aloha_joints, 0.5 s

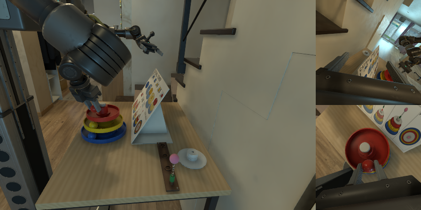R joints 55 18 -109 129 -63 -62 -56, 264 -47 147, 20 35 -91, 87 -49 0, 34. L joints 31 55 -23 83 -60 37 -133, 554 332 361, 33 -92 -23, -89 -38 24, 110. Torso joints 902. Camera 439 -721 459, 14 91 -40, 99 -13 6
[0.533, 0.959, -0.395, 1.443, -1.051, 0.641, -2.314, 1.00, 0.961, 0.310, -1.909, 2.252, -1.091, -1.081, -0.972, 0.31, 0.902]

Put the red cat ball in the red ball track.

[0.533, 0.958, -0.396, 1.442, -1.051, 0.641, -2.314, 1.00, 0.835, 0.417, -1.865, 2.164, -0.800, -1.089, -1.394, 0.44, 0.902]
